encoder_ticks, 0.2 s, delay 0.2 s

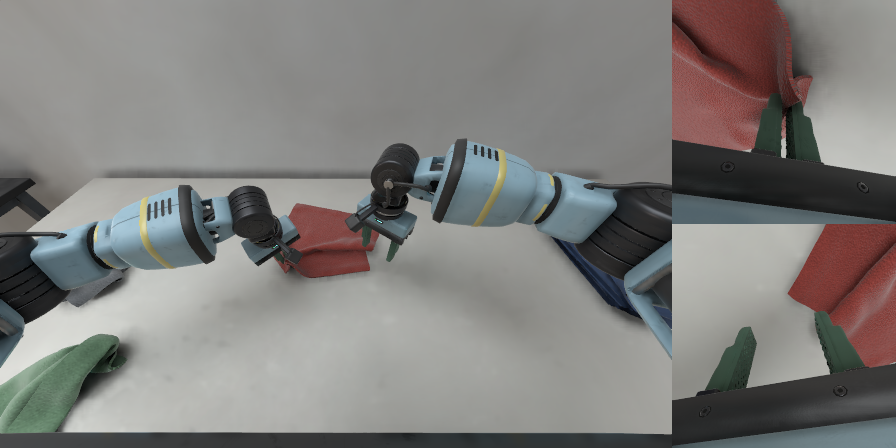R joints 111 25 -90 91 -94 88 -74, 526 -97 897, -1 1 -100, 64 77 0, 56. L joints 99 35 -85 102 64 -78 103, 540 132 842, 24 -9 -97, -56 80 -22, 6. Torso joints 411. Base. Head 0 46. Camera 192 1 1319, 70 0 -72, 0 -100 0
3313,2338,1027,3087,978,3048,1206,56,3178,2448,1079,3207,2782,1165,3225,6,411,0,0,2048,2049,2568

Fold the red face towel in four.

3285,2272,1014,3000,955,3021,1186,56,3158,2463,1104,3188,2826,1195,3213,7,411,0,0,2048,2049,2569
